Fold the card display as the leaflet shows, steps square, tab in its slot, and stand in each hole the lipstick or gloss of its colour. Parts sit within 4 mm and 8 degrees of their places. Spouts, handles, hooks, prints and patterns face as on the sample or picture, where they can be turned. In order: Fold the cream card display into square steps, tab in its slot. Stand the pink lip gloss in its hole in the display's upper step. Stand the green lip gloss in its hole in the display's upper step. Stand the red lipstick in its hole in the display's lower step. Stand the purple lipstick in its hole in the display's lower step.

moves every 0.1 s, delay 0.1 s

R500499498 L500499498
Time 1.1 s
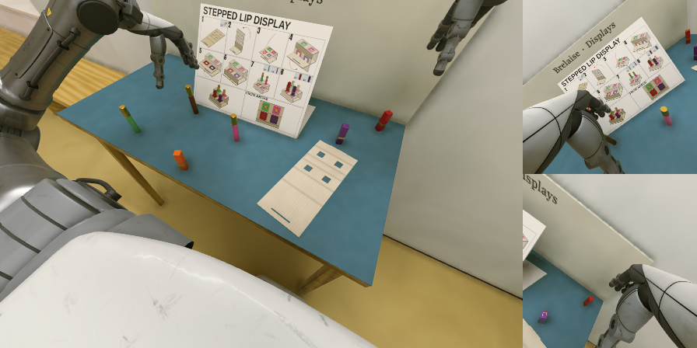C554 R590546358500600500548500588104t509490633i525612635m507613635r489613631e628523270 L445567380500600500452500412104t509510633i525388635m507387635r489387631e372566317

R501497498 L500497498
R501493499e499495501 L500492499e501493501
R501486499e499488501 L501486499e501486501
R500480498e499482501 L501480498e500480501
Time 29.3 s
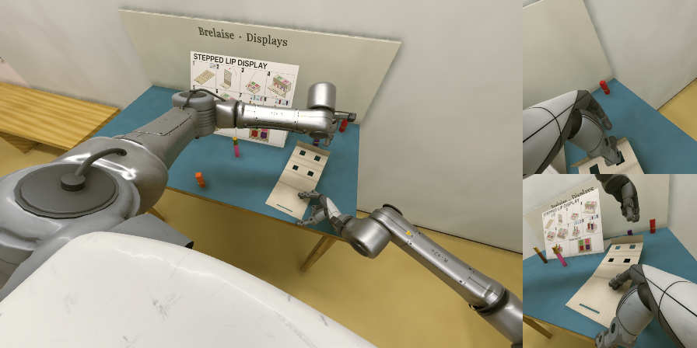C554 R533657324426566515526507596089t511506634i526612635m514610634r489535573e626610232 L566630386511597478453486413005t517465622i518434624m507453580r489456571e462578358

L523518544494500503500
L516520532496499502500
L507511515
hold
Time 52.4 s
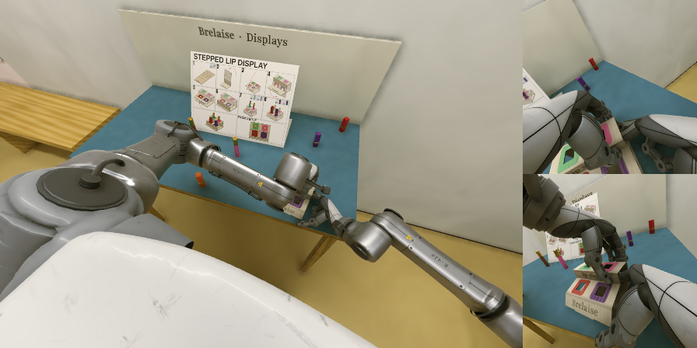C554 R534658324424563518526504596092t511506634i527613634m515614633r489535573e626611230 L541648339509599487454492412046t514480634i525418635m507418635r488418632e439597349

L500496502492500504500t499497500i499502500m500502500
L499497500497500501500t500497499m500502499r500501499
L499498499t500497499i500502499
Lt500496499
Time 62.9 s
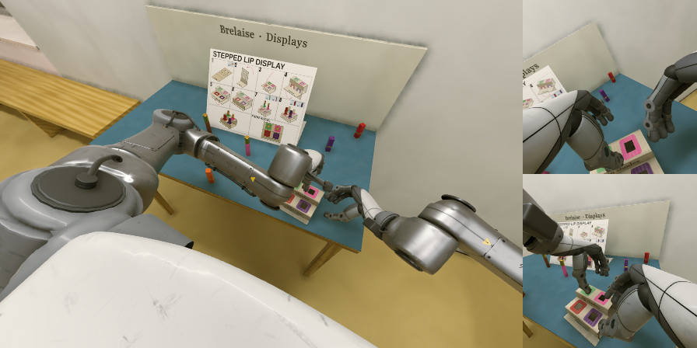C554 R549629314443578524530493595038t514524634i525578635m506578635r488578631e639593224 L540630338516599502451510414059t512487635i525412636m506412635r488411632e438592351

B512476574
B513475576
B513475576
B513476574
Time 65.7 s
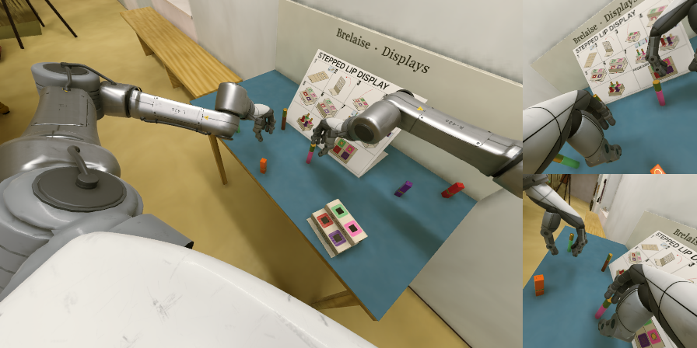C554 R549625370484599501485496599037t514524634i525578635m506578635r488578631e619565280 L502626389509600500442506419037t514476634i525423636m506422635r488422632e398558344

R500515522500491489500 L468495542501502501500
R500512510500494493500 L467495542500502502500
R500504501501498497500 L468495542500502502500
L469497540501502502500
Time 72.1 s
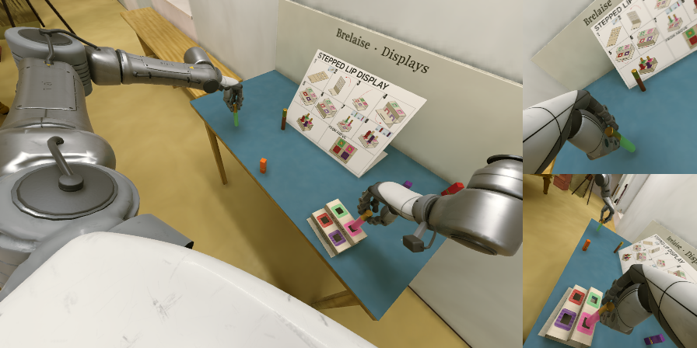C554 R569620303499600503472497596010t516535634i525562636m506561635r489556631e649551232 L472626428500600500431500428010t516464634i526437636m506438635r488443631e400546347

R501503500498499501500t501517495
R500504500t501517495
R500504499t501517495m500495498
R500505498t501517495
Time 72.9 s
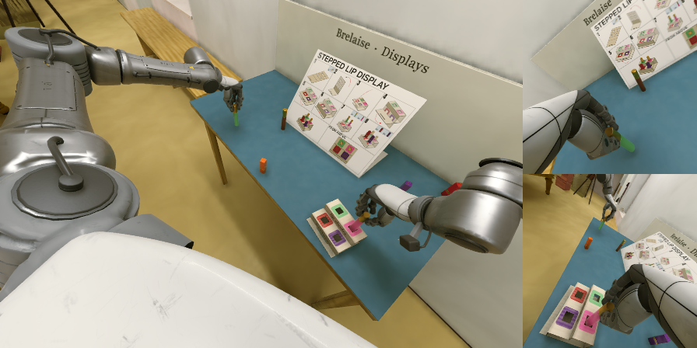C554 R569623304498600501471499596010t516535634i525562636m506562635r489556631e649553232 L472626428500600500431500428010t516464634i526437636m506438635r488443631e400546346

Rt501516494
R500501498t501516495
R500511498t501516495 Lt503483494i496515494
R500522499t501516495
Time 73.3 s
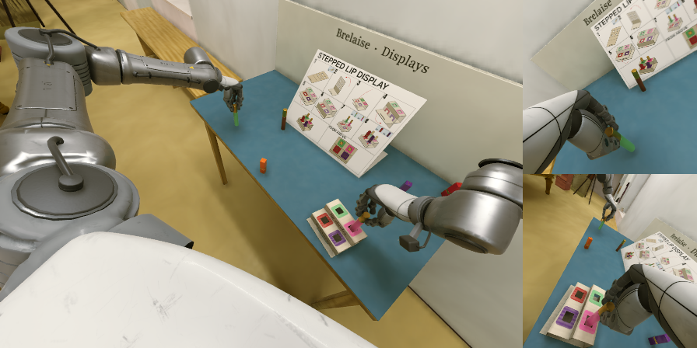C554 R569625303498600501471499596010t516535634i525562636m506562635r489556631e649555232 L472626428500600500431500428010t516464634i526437636m506438635r488443631e400546347

R500526499t501516495
R500525499t501517495
R500518499t501516495
R500510498t501517495
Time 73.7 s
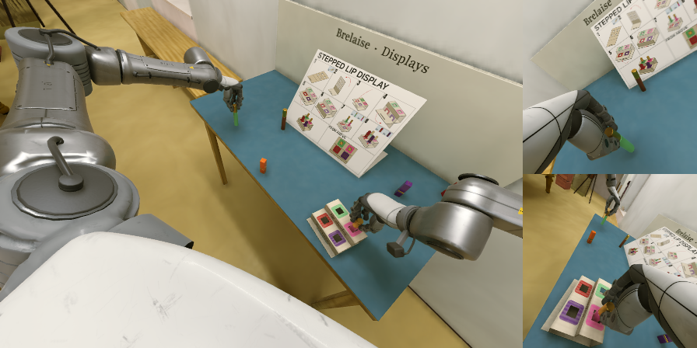C554 R569635304498600501471499596010t516535634i525562636m506562635r489556631e648561232 L472627428500600500431500428010t516464634i524437636m506438635r488443631e400546346

Rt501517495
Rt501517495
Rt500516495 Lt502483495m500503499
Rt500516495
Rt500513496i499491497m500496498 L503498496
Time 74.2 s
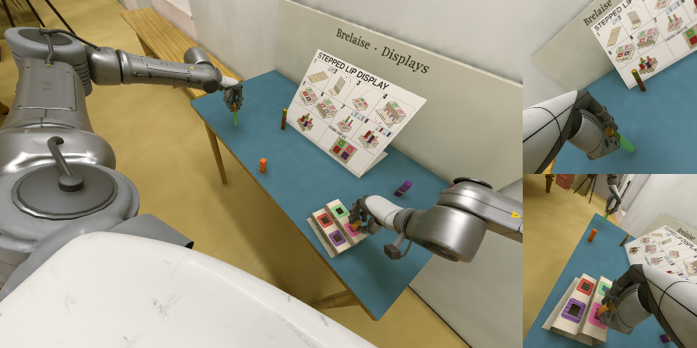C554 R569637304498600501471499596010t516535634i525562636m506562635r489556631e648563232 L472626428500600500431500428010t516464634i524437636m506438635r488443631e400546347

R501500499t500504499i500497499m500499499 L515496481
R500501499t500499500i500501500m500501500 L528494465
R500501498r500501500 L534493457
R500501498i499501500m500501500r500502500 L536493455
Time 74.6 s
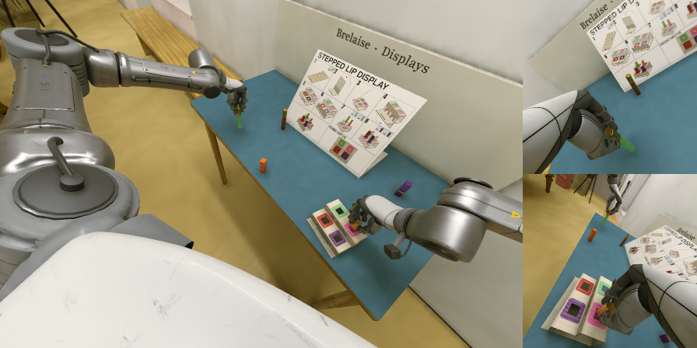C554 R569637304498600501471499596012t516534634i525563636m506562635r489556631e648563232 L478625421500600500431500428010t516464634i524437636m506438635r488443631e398546345

R501502499t500499500i499501500m500501500r500502500 L536493456e504504503
Rt500497500i500503500m500503500r500504500 L536494456
Rt499493499i500509499m500509500r500509500 L536494456t502483495m500502499
R500497499t499492500i500511499m500512500r500513500 L535493456t502483495
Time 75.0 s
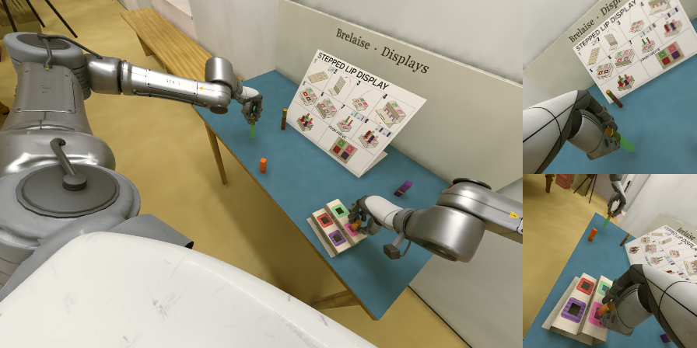C554 R570638304498600501471499596016t516532634i525565636m506564635r489558631e648563232 L494623402500600501431500428010t516464634i524437636m506438635r488443631e399548346

R499489499t499492500i500510499m500511500r500515500 L535493456500500499500t502483495
R502481499t499496500r500512500 L535493456t502483495
R516476504500503497500t500499500i500502500 L535493456t502483495e524510513
R531476511500507495500 L535493457t502483495
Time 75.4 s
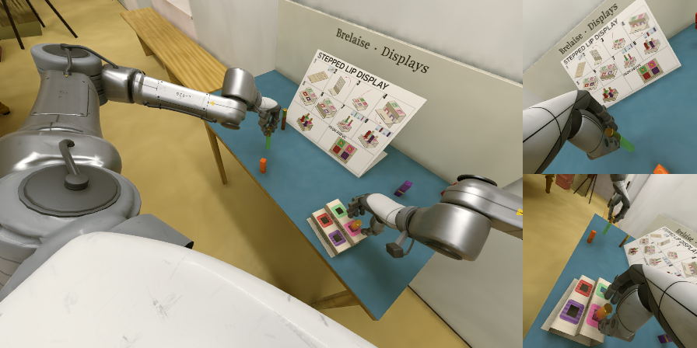C554 R570634304498600501471498596037t514524634i525577635m506577635r489575631e648560232 L509620383501600501431501428010t516464635i524437636m506438635r488443631e404553349

R542485515500508494500 L535494457t502483494
R548495517500508493500 L536493456t502483494
R550500518501507493500 L535493456t502483495
R550501518501507493500 L535494457t501483495e542513513
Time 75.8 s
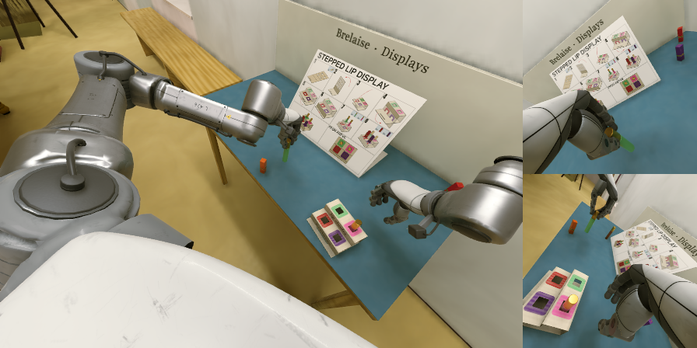C554 R587627310507600500482501598037t514524634i525577635m506578635r489578631e650552228 L524618365501600501431501428010t516464634i524437636m506438635r488443631e417559355

R550501517500508493500 L535494456t501483495e548510512
R550501517500508493500 L535493456t501483495
R549501518501508492500 L534493457500500499500t501483495
R549501518501508492500 L534493457t501483495
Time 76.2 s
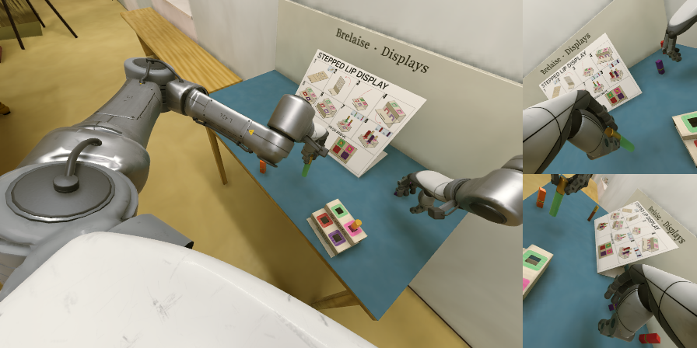C554 R609628318516599499493502600037t514524634i525577635m506578635r489578631e650549226 L539615346500600501431501428010t516464635i524437636m506438635r488443631e437564360

R549501518501508493500 L534494457t501483494e557507500
R548501518501507493500 L533496459499501500500t501483494
R548501519501507492500 L529501462t501483494
R548501519500508492500 L524506468500500499500t501483495
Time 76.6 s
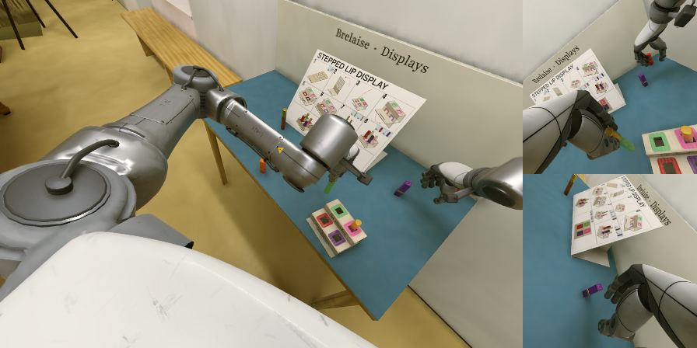C554 R631629326526597497505502600037t514524634i525577635m506578635r489578631e650549227 L554613328501600500431501428010t516464634i524437636m506438635r488443631e461569360

R548501519500508492500 L516514478500500498500t501483495
R547501519501507493500 L507519488500500498500t501484495
R545503518501504495500 L501513495t501483495
R542506516 L499504498t501483495
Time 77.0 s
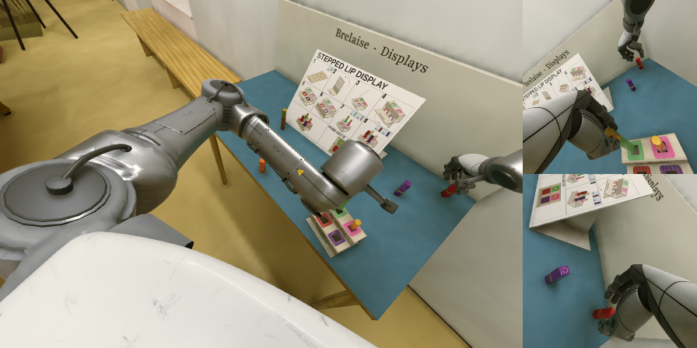C554 R656630335536593493517501599037t514524634i525577635m506578635r489578631e648551234 L562620318503600500431502428010t516464634i524437636m506438635r488443631e473576355

R534512513 Lt501483495
R525518509 Lt501483495
R512513505 Lt501483494
Lt501483494
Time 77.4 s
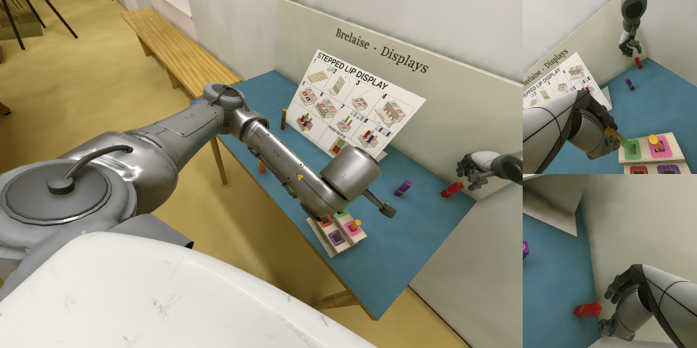C554 R669635340536593493518501598037t514524634i525577635m506578635r489578631e646555238 L562620318503600500431502428010t516464635i524437636m506438635r488443631e473577355

Lt501483495
R497499499 Lt500484495
Lt500484495
Lt500483495
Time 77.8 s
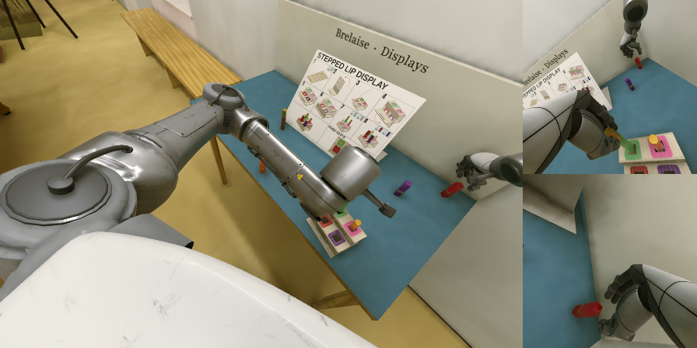C554 R670637340537593494517500598037t514524634i525577635m506578635r489578631e646556238 L562620318503600500431502428011t516464634i524437636m506438635r488443631e473577355

R497499500 Lt500483495
R496498501 L497499501t500484495i499515494
Lt500484495e498496502
L498499500t500484495
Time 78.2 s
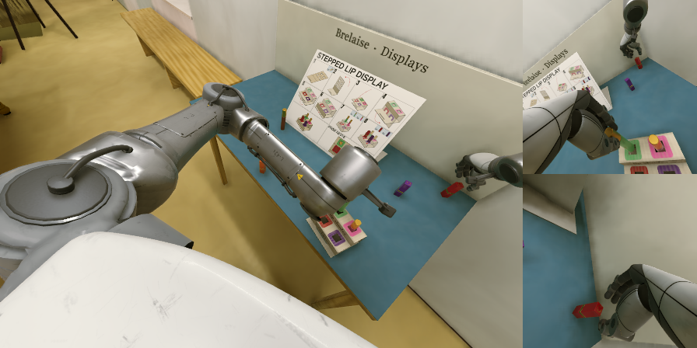C554 R670637341537593494517500598037t514524634i525577635m506578635r489578631e646556239 L562620318503600500431502428010t516464635i525437636m506438635r488443631e473577355

R498499499 Lt500483495
Lt500483495i496513495
L499500499t500483495
L499502498500500502500t501484495
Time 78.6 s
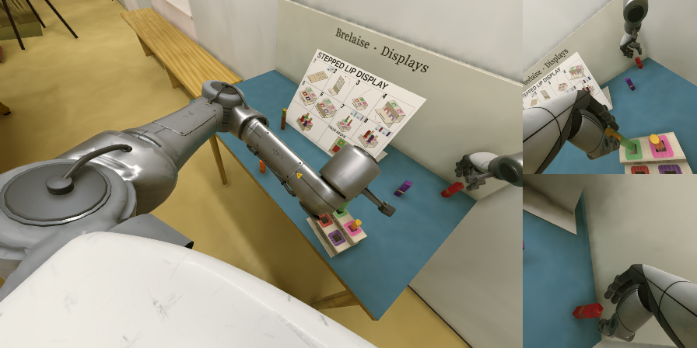C554 R670637341537593494517500598037t514524634i525577635m506578635r489578631e646556239 L562620318503600500431502428010t516464635i526438635m506438635r488443631e473575356

L499503498501499503500t501484495
L500504499t501484495
L499504500500500500500t501484495
L498505500t500484495m500502500
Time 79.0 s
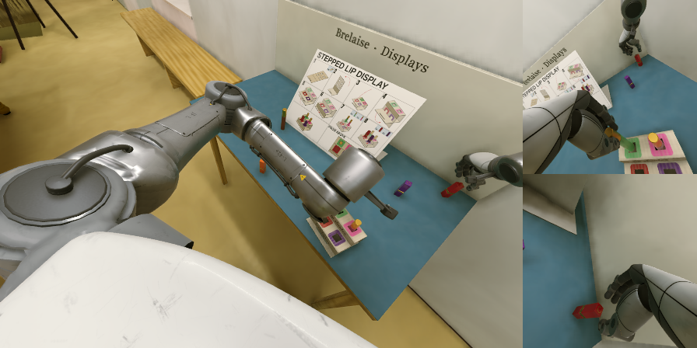C554 R670637341537593494517500598037t514524634i525577635m506578635r489578631e646556239 L562621318500600501432501427010t516464635i525437636m506438635r488443631e475576355

L498505500t500484495
Lt500484495
Lt500484495m500502499
L499499499t500484495
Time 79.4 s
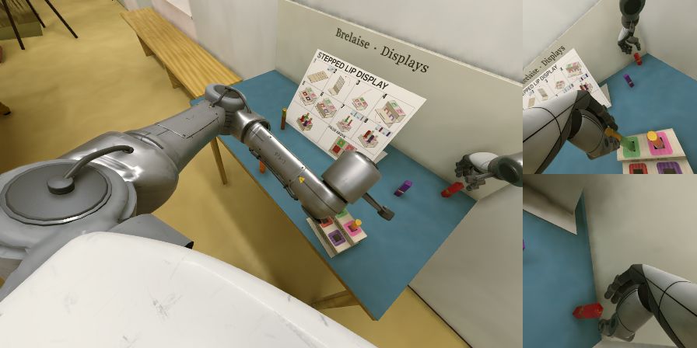C554 R670637341537593494517500598037t514524634i525577635m506578635r489578631e646556239 L562623318500600501431501427010t516464635i525437636m506438636r488443631e474577355

Lt500484495
Lt500484495
Lt500484495
L498499499t500484495
Lt500484495
L498499499t500484495
Lt500484495
Lt500484495
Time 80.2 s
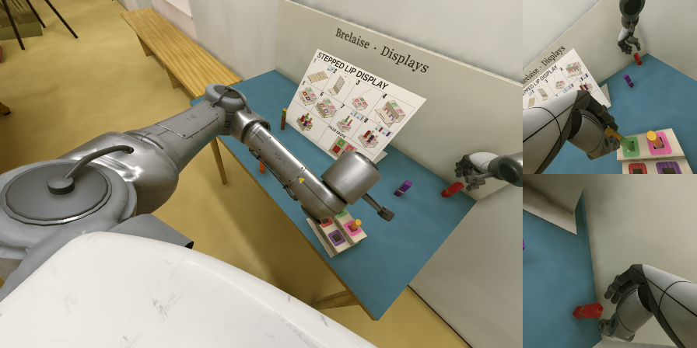C554 R670637341537593494517500598037t514524634i525577635m506578635r489578631e646556239 L562623318501600501431501427010t516464635i525437636m506438636r488443631e474577355

Rt500502500m500499500r500499500 Lt500484495
R498505499t501505500i500496500m500496500r500496500 L498508500t500484495
R498514499500501500500t501505500m500495500r500495500 L498520500t500484495
R498516500t501505500i500496500m500495500r500495500 L499527499t500484495
R499512500t501504500i500496500m500495500r500495500 L499527499t500484495e497513495
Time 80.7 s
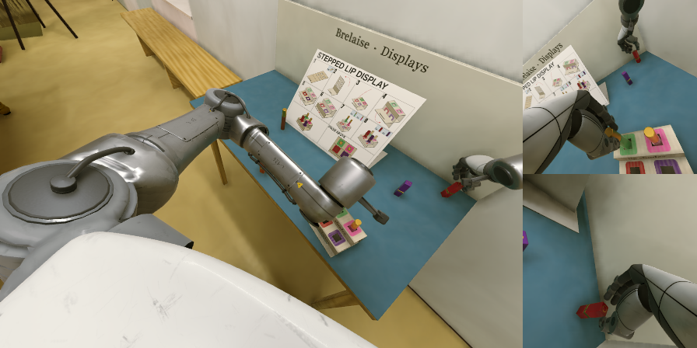C554 R669641341537593493518500598029t515529634i525574635m506573635r489574631e646557239 L562629318500600501431501427010t516464635i525437636m506438636r488443631e473580354

R499507499t501503500i500496500m500495500r500495500 L499519499t500484495
R498503499t501503500i500496500m500495500r500495500 L498510500t500484495
R498500499t501503500i500496500m500495500r500495500 L498504500t500484495
R498500499t501504500i500496500m500495500r500495500 Lt500484495
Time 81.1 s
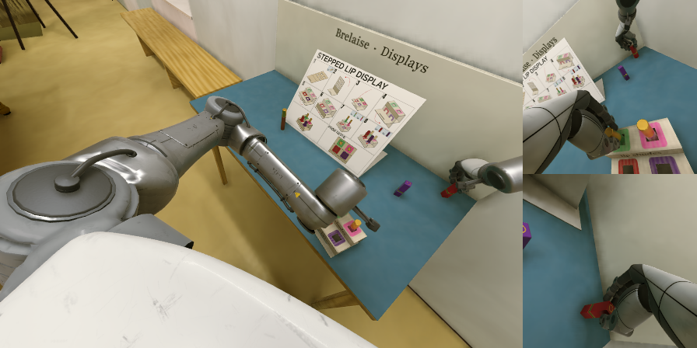C554 R669644341537593493518500598019t516533634i525569635m506567635r489568631e645560240 L562637318500600501431501427010t516464635i525437636m506438636r488443631e472585352

Rt500499500i500496500m501500500r500495500 Lt500484495
R499501499t500501500i500499500m500499500r500496500 Lt500484495
Rt501509498i500497499m500497499 Lt500484495
Rt502516496i499495498m500495498 Lt500484495
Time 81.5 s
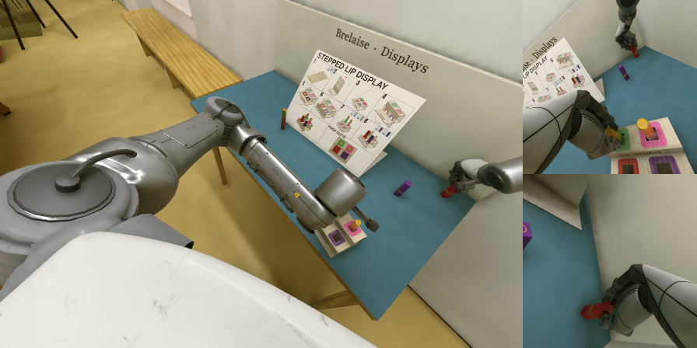C554 R670645341537593493518500598017t516533634i525566635m507566636r489561631e645560241 L562637318501600501431501427010t516464635i525437636m506438636r488443631e472585352

R498496499t502518494i499493497m500494497 Lt500484495
R498490499t502517494 Lt500484495
R499477500t501516495i499491497m499493497r500499500 Lt500484495
R498465500t501516495m499492497 Lt500484495
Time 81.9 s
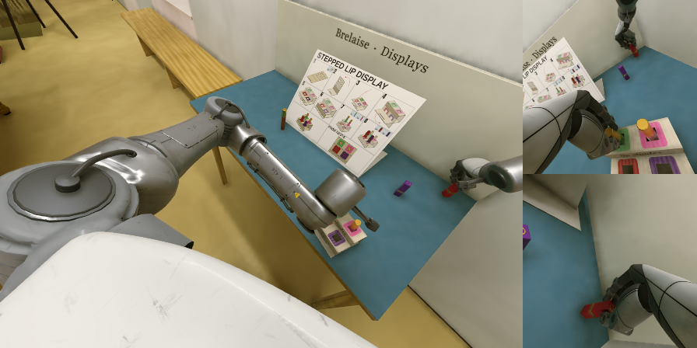C554 R669640341537593493518500598015t516535634i525567635m507566636r489561631e646557239 L562637318501600501431501427010t516464635i525437636m506438636r488443631e472585352

R498471499t501515495 Lt500484495
R498486499t501516495 Lt500484495
Rt501516495 Lt500484495
Rt501516495 Lt500484495
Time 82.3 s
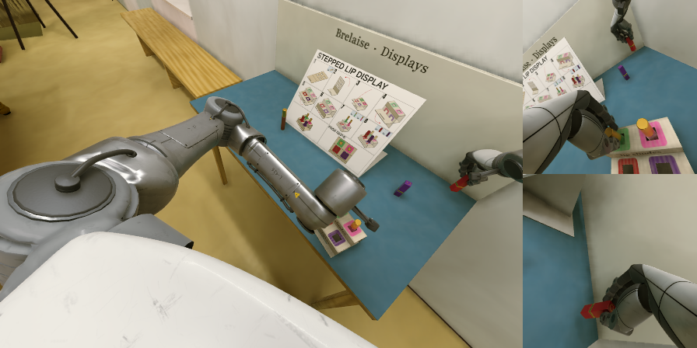C554 R669633341537593493518500598015t516535634i525567635m506566635r489560631e647554238 L562637318501600501431501427010t516464635i525437636m506438636r488443631e472585352

Rt501516495 Lt500484495
Rt501516495 Lt500484495
Rt501516495 Lt500484495
R499497499t501516495 Lt500484495
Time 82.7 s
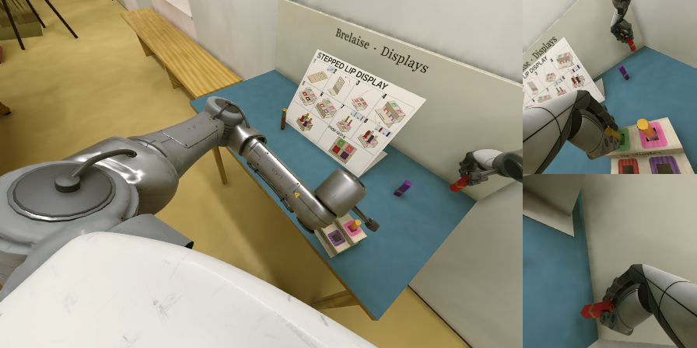C554 R669633341537593493518500598015t516535634i525567635m506566635r489560631e646554238 L562637318501600501431501427010t516464635i525437636m506438636r488443631e472585352

Rt501516495 Lt500484495
Rt501516495 Lt500484495
Rt501516495 Lt500484495
Rt501516495 Lt500484495
R490496496500499500500t501516495 Lt500490497i499509497m500501499
R472491490500497500500t501516495 L499500499t500498500i500502500m500501500
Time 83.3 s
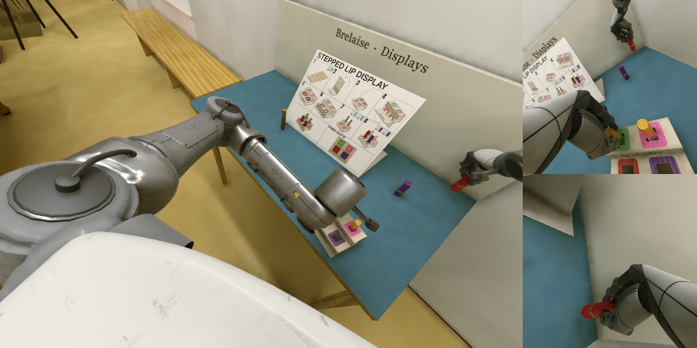C554 R670633341537593493518500598015t516535634i525567635m506566635r489560631e647554238 L562637318501600501431501427010t516464635i525437636m506438636r488443631e472585352

R456486485500496500500t501516495 L499501499t500501500i500499500m500499500
R449484483500495500500t501516495 Lr500499500
R447485484500495500500t501516495 L498501499t500501500i499499500m500498500r500498500
R448487485500494500500t501516495 L498502500r500498500
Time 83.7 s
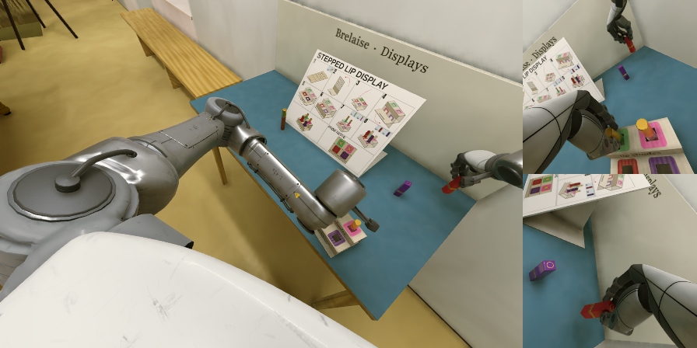C554 R654628335537593496512499599015t516535634i525567635m506566635r489560631e648549233 L562637318501600501431501427013t516466635i525436636m506437635r488443631e472585352

R447489486500493500500t501516495 Lt499504499i500496499m500495500r500495500
R448489487499492500500t501516495 L499500500t499506499i500491499m500491500r500490500
R447489488499491501500t500516495 L499494499t499508500i500489500m500490500r500490500
R446489488500491501500t500516495 L499486499t499507500i500491500m500491500r500489500
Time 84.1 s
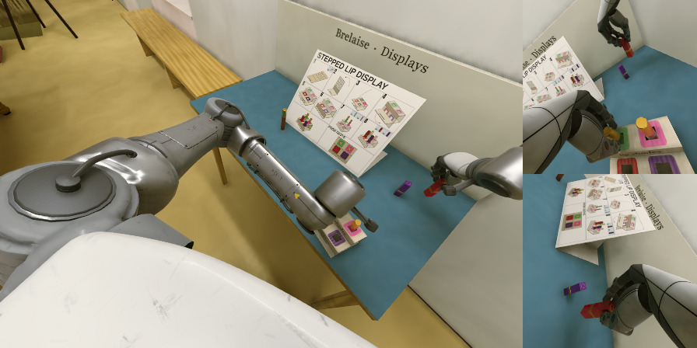C554 R633623330538592500502499600015t516535634i525567635m506566635r489560631e649546230 L562638318500600501431501427022t515470634i525431635m506431635r488437631e472586352

R446489488500491500500t500516495 L497478504500502500500r500489501
R447489488500491500500t500516495 L492471514500506500500e484474514
R447490488500491500500t500516495 L487470525500510500500e470466518
R447490488499491500500t500516495 L482475534500513500500
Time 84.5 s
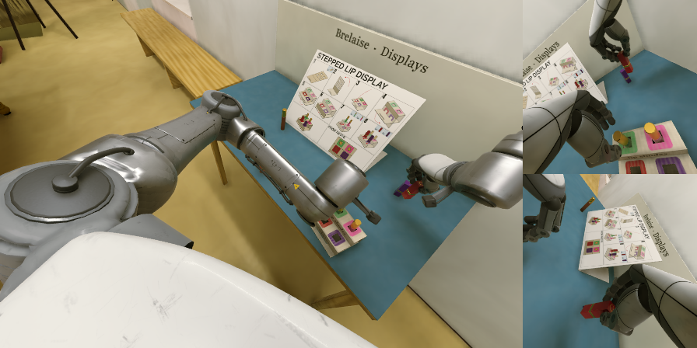C554 R608618324538592507487498599015t516535634i525567635m506566635r489560631e648546235 L560628322501600501427501432037t514476634i525422635m506423635r488422632e466575357

R447489489499491500500t500516495 L480481538500516500500
R447489488500492500500t500516495 L479485539500517500500
R448490488500492500500t500516495 L480486539500516500500
R448490488500491500500t500516495 L480486538500516500500
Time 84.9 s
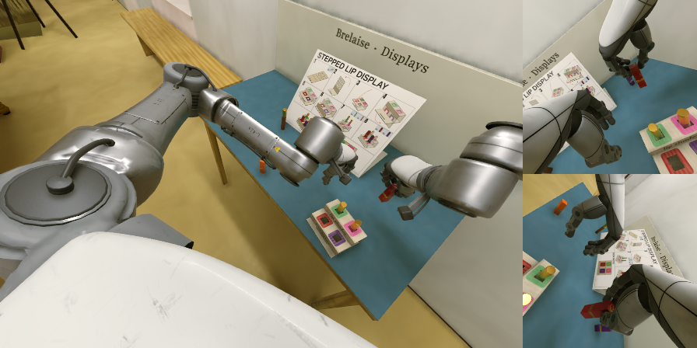C554 R588615320537592511476498597015t516535634i525567635m506566635r489560631e646546242 L553621336500600501415501448038t514476634i525422635m506423635r488422632e450566361

R448490488500491500500t500516495 L481488537499516500500e463465500
R448491488500491500500t500516495 L482489536499516500500e470467498
R450499487500491500500t500516495 L484489532500516500500e479469498
R456514489500492500500t500516495 L488491524500516500500
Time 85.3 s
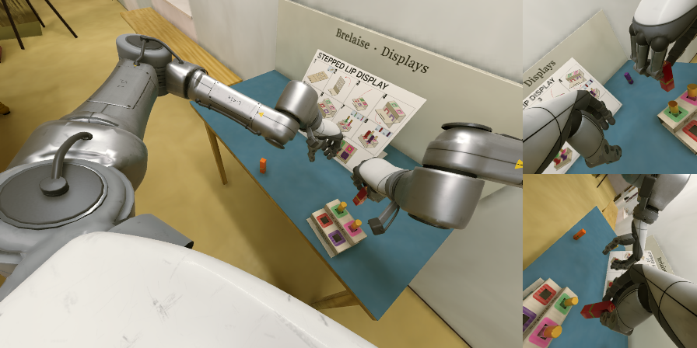C554 R566611315535592516463498593015t516535634i525566635m506566635r489560631e639548258 L545617352500600500404500470038t514476634i525422635m506423635r488422632e434552361

R466529491500494500500t500516495 L492494515500513500500
R480540494t500516495 L497495507500507500500
R492544496t500515495
R499535497500499501500t500515495m500492497
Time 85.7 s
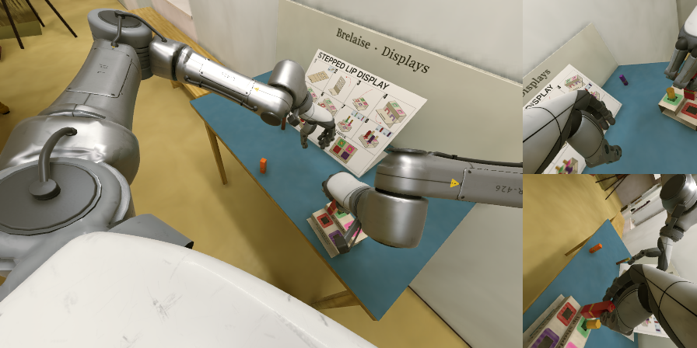C554 R551622312534592519455498589015t516535634i525567635m506566635r489560631e631559269 L542613360501600500401501488038t514476634i525422635m506423635r488422632e430543359

R500523498t500516495
R500510499t500516495
R500502499t500516495
Rt500516495
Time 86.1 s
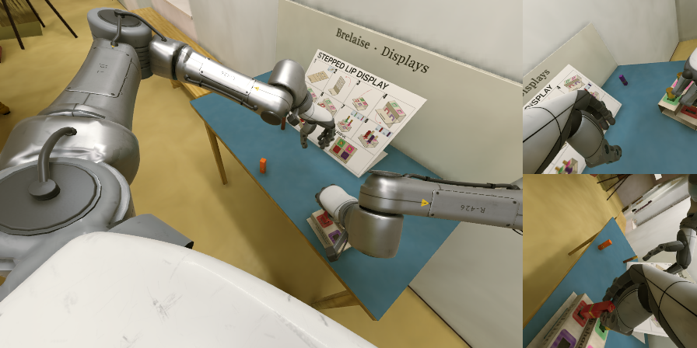C554 R550633312533592519455498589015t516535634i525566635m507566635r489560631e630567268 L542613360500600500401500488038t514476634i525422635m506423635r488422632e430542360

Rt500516495
Rt500516495 L500499499
Rt500516495
R501499499t500516495 L501499498
R502500499t500516495
Rt500516495
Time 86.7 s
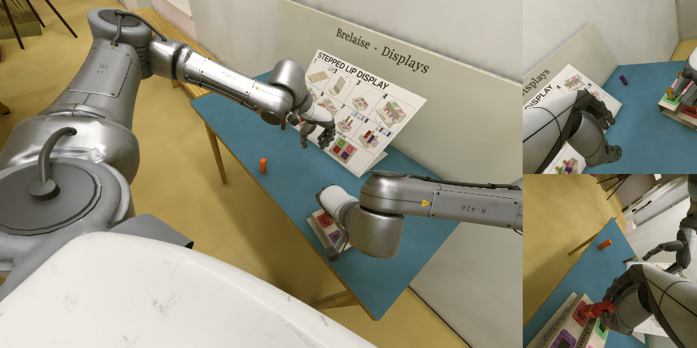C554 R551633312533592519455498589015t516535634i525566635m507566635r489560631e630567267 L542613360500600500401500488038t514476634i525422635m506423635r488422632e430543360

Rt500516495
Rt500516495 L500499499
Rt500516495
R499500499501500499500t500516495
R499502499502501499500t500516495
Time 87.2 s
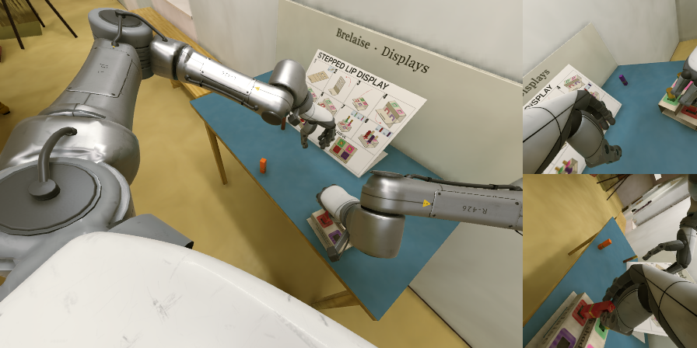C554 R551633312533592520455497589015t516535634i525566635m507566635r489560631e630567267 L542613360500600500401500488038t514476634i525422635m506423635r488422632e430543360

R500504498t500516495
R500504498501500500500t499516495
R500505499t499516495
R500506499t499516495
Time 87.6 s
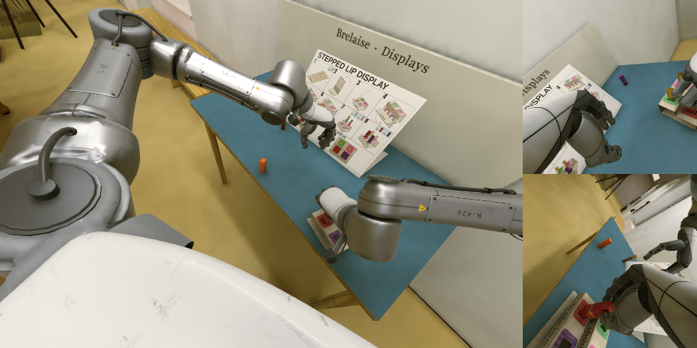C554 R551635312534592521455496589015t516535634i525566635m507566635r489560631e630569267 L542613360500600500401500488038t514476634i525422635m506423635r488422632e430543360

R500504499t499516495
Rt499516495
Rt499516495
Rt499516495
Rt499516495
R500508499t499516495
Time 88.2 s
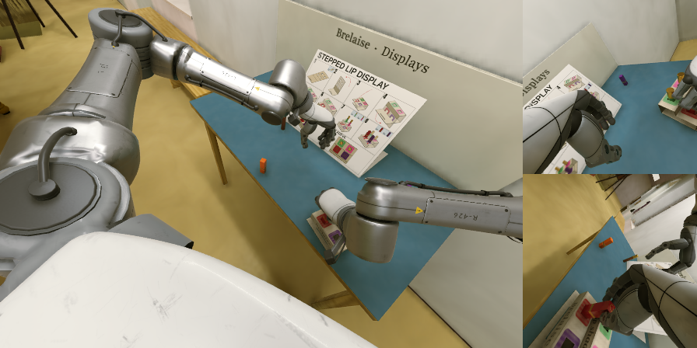C554 R551637312534592521455496589015t516535634i525566635m507566635r489560631e630570267 L542613360500600500401500488038t514476634i525422635m506423635r488422632e430543360

R500518499t499516495
R500517498t499516495
R500510498t499516495
R500504499t499516496
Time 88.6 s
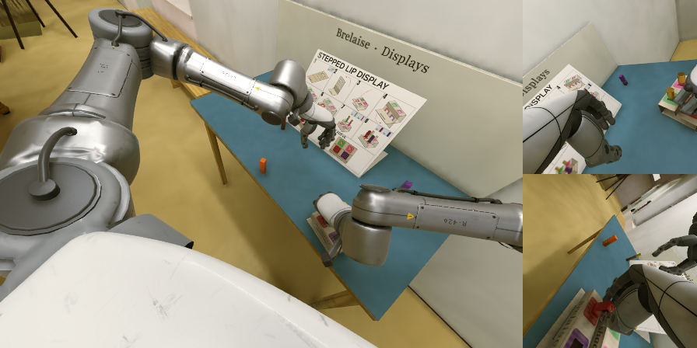C554 R551643312534592521455496589015t516535634i525566635m507566635r489560631e629574265 L542613360500600500401500488038t514476634i525422635m506423635r488422632e430543360

Rt499516496i499492498
Rt499516495
Rt499516495
Rt499514496i499493498m500493497
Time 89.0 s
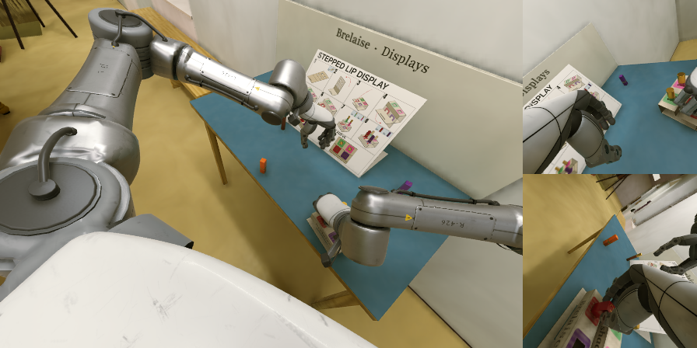C554 R551643312534592521455496589015t516535634i525566635m507566636r489560631e629574265 L542613360500600500401500488038t514476634i525422635m506423635r488422632e430543360

Rt500506498i500497499m500497499
R500500499t500499500i500500499m499500500
R500501499i500501500m500501500r500501500
Ri500501500r500502500
